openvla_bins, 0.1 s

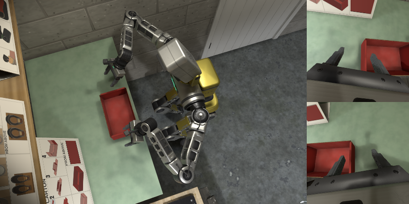R -258 -136 1441, -53 55 64, -46 -83 32, 80. L -145 186 1319, -60 36 71, -15 -93 34, 80. Base. Camera 1464, -1 -35 -94

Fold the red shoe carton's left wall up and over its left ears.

128 125 127 128 126 127 186 129 129 126 128 126 131 186 128 128 128
